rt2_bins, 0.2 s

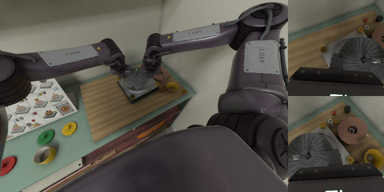R 555 -281 985, 45 -20 -87, -41 -91 0, 0. L 626 -124 986, 45 -20 -87, -42 -91 -1, 0. Base. Head -25 54. Camera 125 -34 1438, 52 -25 -82, -43 -90 0

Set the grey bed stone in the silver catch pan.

0 128 128 125 128 128 128 253 128 128 125 128 128 128 255 128 128 128 128 128
